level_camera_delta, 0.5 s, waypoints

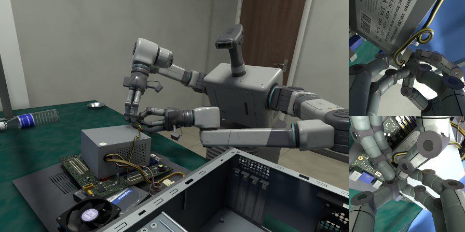R -130 212 605, -12 88 -47, 9 -46 -88, 0, tips 0 -8 144, 12 10 146, -12 -2 142. L -108 223 616, -99 7 -10, -2 -89 -46, 1, tips 0 10 144, 12 -15 147, -12 -3 145. Camera 355, 2 31 95, 100 -5 0

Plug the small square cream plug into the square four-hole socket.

R501502500500500500520t500489501i500507500m500519503 L500498500500500500499t500492497i500511497m500505498
